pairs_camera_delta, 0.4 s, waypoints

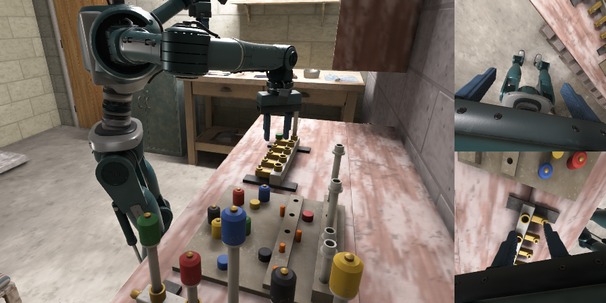R 137 -45 842, 0 91 41, -98 8 -17, 45. L -89 -407 1097, 0 92 40, 25 39 -89, 110. Base. Camera 458, 0 -92 -40

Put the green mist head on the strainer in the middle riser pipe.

R: position x=-59 y=+90 z=-111 rotation rx=-0.1 ry=-0.1 rz=+0.2 | L: position x=+0 y=-1 z=+0 | base forward=+0 left=+0 turn_left=+0.0
